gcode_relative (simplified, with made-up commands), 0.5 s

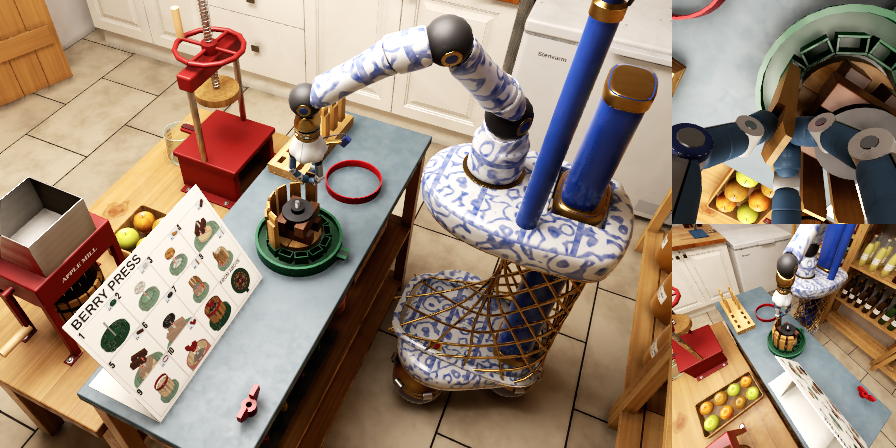R 468 250 180, 2 -10 -100, -6 99 -10, 5, tips 0 -13 146, 7 6 145, -7 7 144. Base. Camera -34 1184 1164, 28 -61 -74, -90 -43 1

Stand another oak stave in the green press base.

G91 G1 X-0.3 Y4.0 Z-8.6 A0.0 B0.0 C0.0 S0.1
